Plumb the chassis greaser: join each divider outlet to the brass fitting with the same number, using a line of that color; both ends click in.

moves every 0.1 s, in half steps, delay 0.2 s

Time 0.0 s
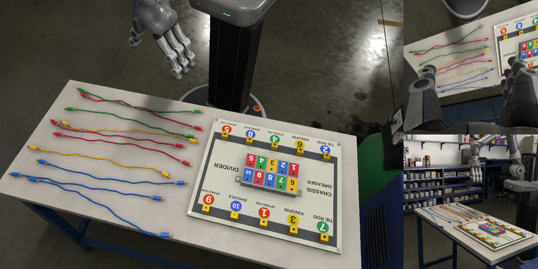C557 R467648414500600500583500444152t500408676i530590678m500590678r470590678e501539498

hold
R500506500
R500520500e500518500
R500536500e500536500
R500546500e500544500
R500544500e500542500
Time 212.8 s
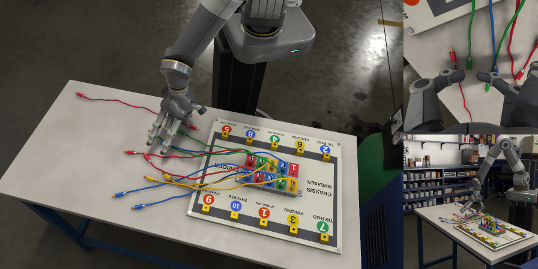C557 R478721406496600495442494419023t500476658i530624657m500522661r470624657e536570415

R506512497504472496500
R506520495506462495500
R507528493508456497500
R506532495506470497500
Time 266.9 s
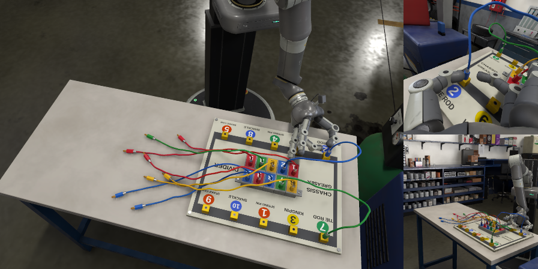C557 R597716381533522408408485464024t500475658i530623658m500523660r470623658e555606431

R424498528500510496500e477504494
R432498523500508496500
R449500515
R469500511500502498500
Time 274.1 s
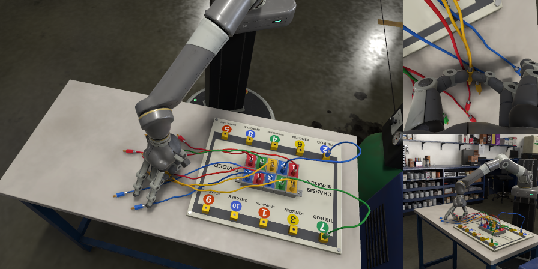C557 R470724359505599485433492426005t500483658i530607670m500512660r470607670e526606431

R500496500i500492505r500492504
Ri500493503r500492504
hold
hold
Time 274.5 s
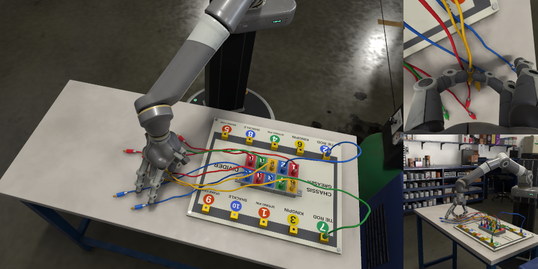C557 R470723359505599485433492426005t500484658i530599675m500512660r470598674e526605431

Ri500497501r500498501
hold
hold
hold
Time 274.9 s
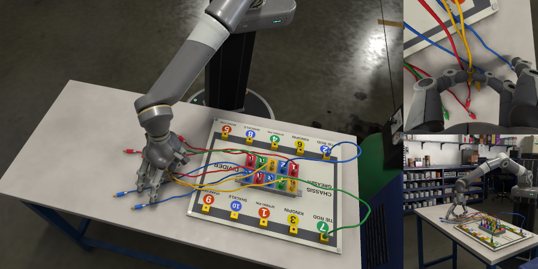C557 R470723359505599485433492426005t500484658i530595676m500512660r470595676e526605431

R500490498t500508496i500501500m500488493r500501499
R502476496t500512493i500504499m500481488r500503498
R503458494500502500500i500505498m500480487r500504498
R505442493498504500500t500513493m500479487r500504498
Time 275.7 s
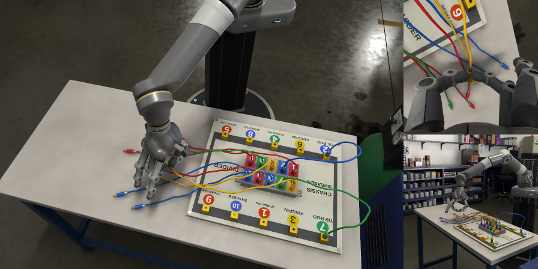C557 R473705357507598481430491429004t500484658i530600674m500512661r470599674e529595436

R548400493472512481500
R550398495468512479500t500515491i500498501m500475483r500498501
R554402498466510479500
R557408506464510480500t500516490i500497501m500474481r500497501
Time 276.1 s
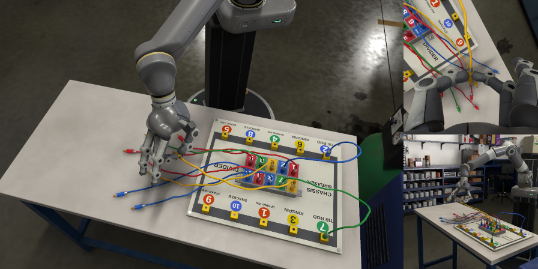C557 R485679355518588456422486440004t500485658i530598674m500512661r470598675e531577449

R564422517464510482500
R572434533464508484500
R579446548464508484500e512442595
R585458560464508484500i500499501r500499501e513452591
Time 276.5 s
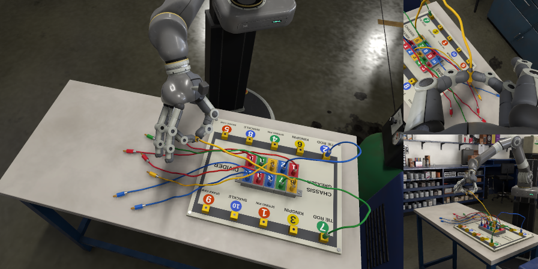C557 R500662359524569432415481450004t500485658i530595675m500512661r470596675e533561469

R585474560464506486500
R578486558465506488500
R576500554467504489500
R578514554467504491500
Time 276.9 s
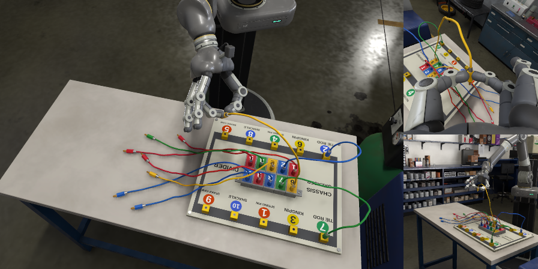C557 R516657371525549417411478460004t500485658i530595676m500512661r470595676e535552487

R575530541467506491500e520514460
R570544513469506493500
R569552491474504497500
R577556482481504496500
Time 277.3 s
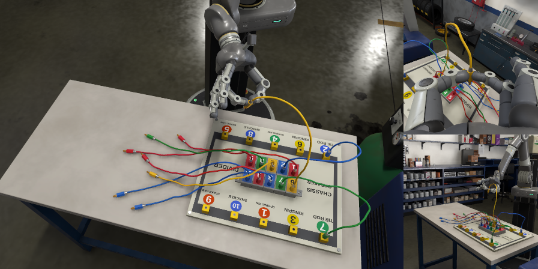C557 R535663379523524406408473471004t500485658i530595676m500512661r470595676e540555480

R589560489488502497500
R600564500494502499500
R602570514
R601576528
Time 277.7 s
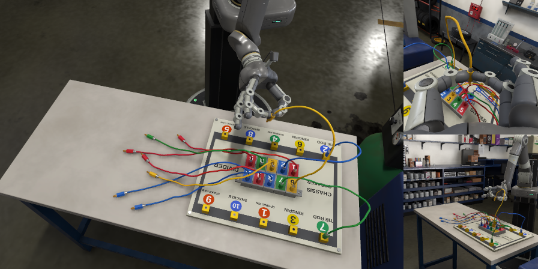C557 R552675377521517404407472475004t500485658i530595676m500512661r470595676e550566461

R595580540
R586580553
R568576559
R544566556
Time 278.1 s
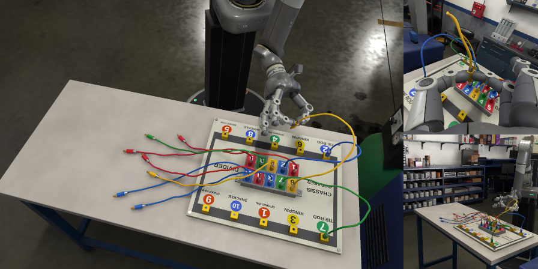C557 R575694388521517404407472475004t500485658i530594676m500512661r470595676e568582449

R529554529
R525540487e512542477
R522532458
R515530448
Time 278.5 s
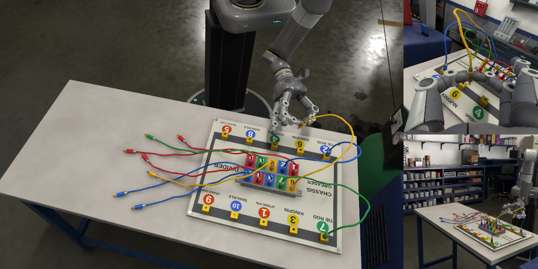C557 R581704392521516404407472475004t500485658i530594676m500512661r470595676e579596443

R513528454
R509526467
R504522479
R501516492
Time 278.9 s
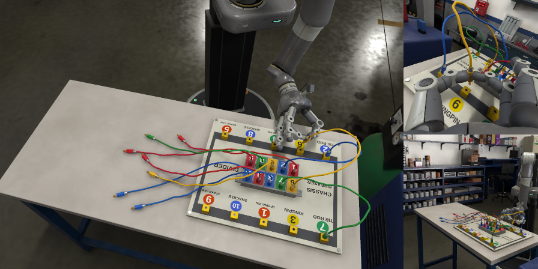C557 R584711382521516404407472475004t500485658i530594676m500512661r470595676e577601439

R500510498
R500504500
hold
hold
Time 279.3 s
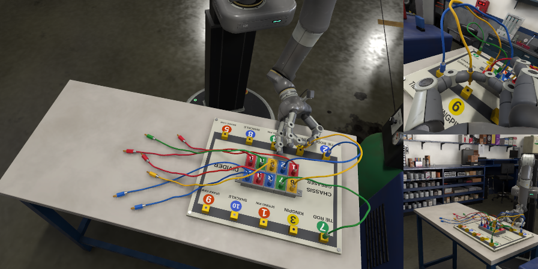C557 R584713381521516404407472475004t500485658i530594676m500512661r470595676e577604438

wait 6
R500502500
R498510502
R499518506
R498518504
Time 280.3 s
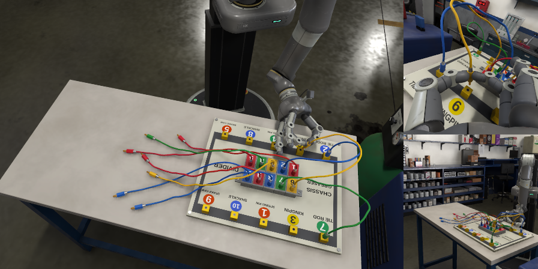C557 R584714381521517404407472475004t500485658i530594676m500512661r470595676e577605438

R498514502
R498512502
R498510502
R496506502
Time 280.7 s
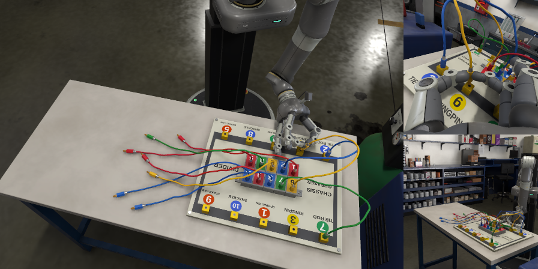C557 R584717382521517404407472475004t500485658i530594676m500512661r470595676e579609437

R492504503
R488506503
R486508505
R484508506
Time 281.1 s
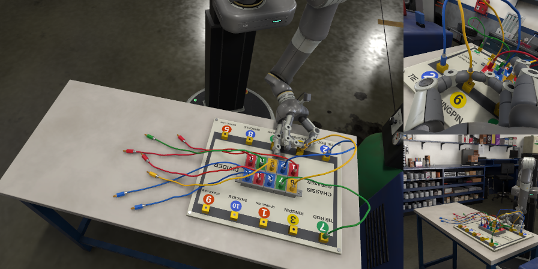C557 R584718382522516404407473475004t500484658i530594676m500512661r470595676e579610436

R484506504
R488506503
R490506501
hold
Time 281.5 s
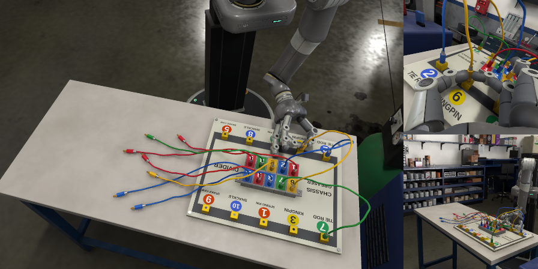C557 R582719383522516404407473474004t500483659i530594676m500511660r470595676e580611436

Rt500517487m500476482
hold
hold
hold
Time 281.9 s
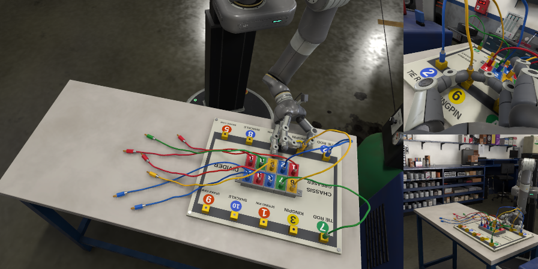C557 R582720383522516404407473475004t500483659i530594676m500511660r470595676e580611436

hold
R492502501
hold
Rt500518487m500476483
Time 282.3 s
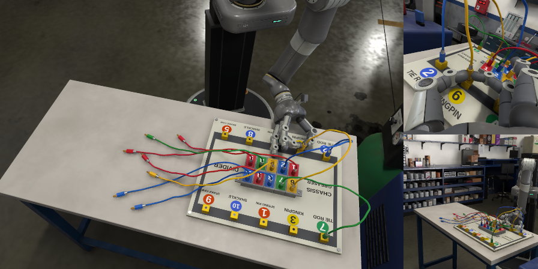C557 R582720383522516404407473475004t500483659i530594676m500511660r470595676e580611436

R492504501
R492506501
R492506501
R492506503
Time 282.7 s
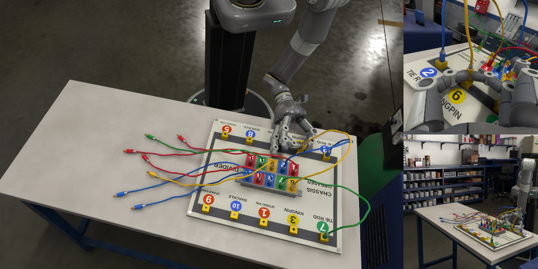C557 R582720382522516404407473475004t500483659i530594676m500511660r470595676e580612436

hold
hold
hold
hold
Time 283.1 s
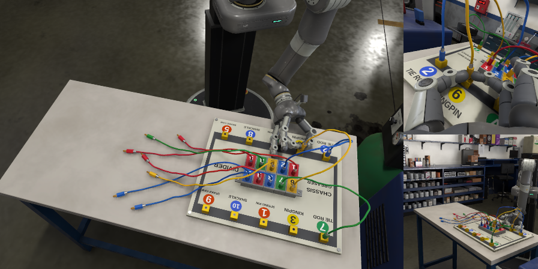C557 R582721383521516404407472475004t500483659i530594676m500511660r470595676e580612436

hold
Rt500518487m500476484
R494496501
R494486501
R500476498
R511474493
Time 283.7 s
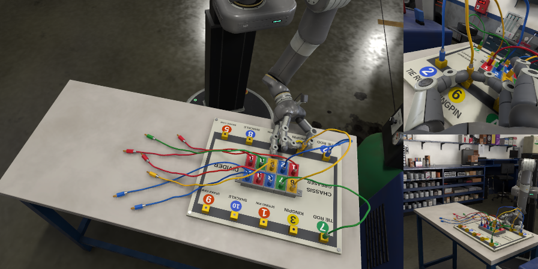C557 R581719383521517404407472475004t500484659i530594676m500511661r470595676e580611436

R517480488
R513488491
R506494497
R502496500
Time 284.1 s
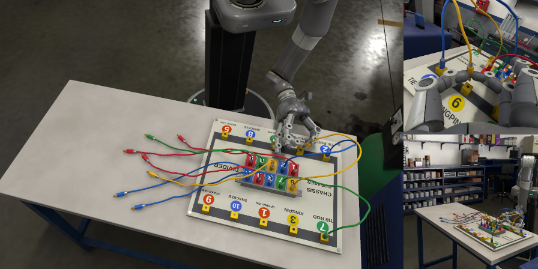C557 R584715381521517404407472475004t500484658i530594676m500511661r470595676e578606438

hold
hold
hold
hold
